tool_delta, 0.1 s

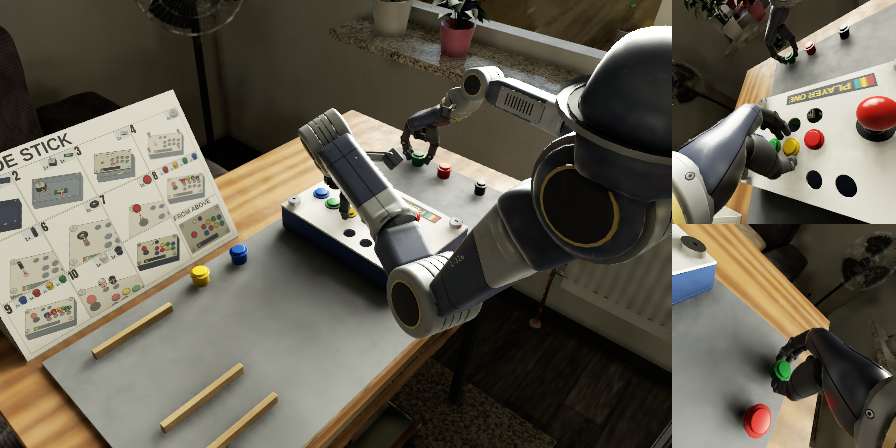R 205 684 1125, 0 100 0, -80 0 60, 26, tips 15 26 125, 24 66 126, 6 67 125, -10 40 66, -21 39 59. L 36 633 859, 0 100 0, -25 0 -97, 33, tips 15 -23 124, 24 -70 125, 7 -72 125, -10 -43 56, -22 -41 51. Base. Camera 715, 1 62 78, 100 -2 0

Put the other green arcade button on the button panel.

R501500501500500500494t500508498i500497499m500498499r500500498l500500498 L501500495500500500495t500495500i500503501m499505500r500503510l501502509 B500500500
